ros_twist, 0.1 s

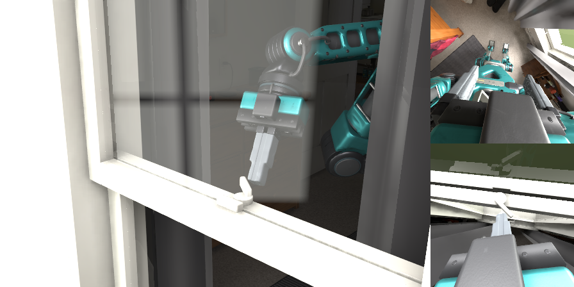R 428 -449 1336, 51 -27 -82, -45 -89 1, 0. L 281 -35 1455, 0 0 -100, 0 -100 0, 94. Camera 1154 -516 1627, -95 0 -32, 1 100 0

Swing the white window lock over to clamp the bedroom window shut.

right_twist: {linear: {x: -0.018, y: -0.057, z: 0.000}, angular: {x: 0.03, y: 0.00, z: -0.03}}
right_gripper: {position: 0.001}
left_twist: {linear: {x: 0.000, y: 0.000, z: 0.000}, angular: {x: 0.00, y: 0.00, z: 0.00}}
left_gripper: {position: 0.094}
